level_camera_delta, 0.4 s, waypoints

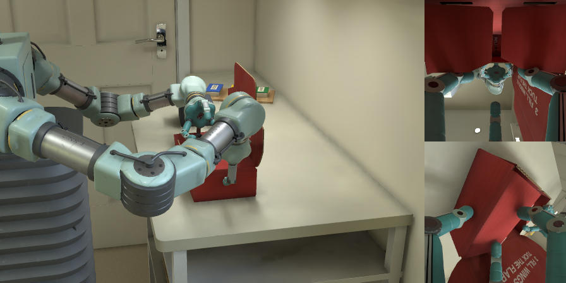R 27 554 1263, -14 75 65, -16 -66 73, 72, tips 0 -44 147, 37 22 147, -37 23 147. L -16 542 1451, 20 20 -96, 83 49 27, 72, tips 0 45 147, 31 -26 146, -40 -23 146. Base. Camera 641, 0 37 93, 100 0 0

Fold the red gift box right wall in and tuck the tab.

R499525507468500492497t500503499i500497500m500497500 L500506500499500501504t500500499i509503501m501500500 B500500500
